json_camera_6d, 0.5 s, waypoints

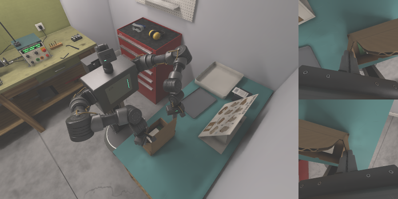R -29 266 939, 14 65 75, -34 74 -58, 2. L 172 129 1040, 6 70 72, -98 17 -8, 2. Base. Camera 1098, -3 -62 -79
{"right": {"position": [-0.029, 0.266, 0.939], "rotation": [0.929, 0.180, -0.322, -0.343, 0.742, -0.575], "gripper": 0.002}, "left": {"position": [0.172, 0.129, 1.040], "rotation": [0.175, 0.698, -0.694, -0.983, 0.166, -0.080], "gripper": 0.002}, "base": [0.000, 0.000, 0.000]}

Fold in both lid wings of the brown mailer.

{"right": {"position": [-0.007, 0.262, 0.959], "rotation": [0.586, 0.362, -0.725, -0.773, 0.517, -0.367], "gripper": 0.000}, "left": {"position": [0.156, 0.148, 1.042], "rotation": [0.630, 0.337, -0.700, -0.738, 0.540, -0.404], "gripper": 0.000}, "base": [0.000, 0.000, 0.000]}
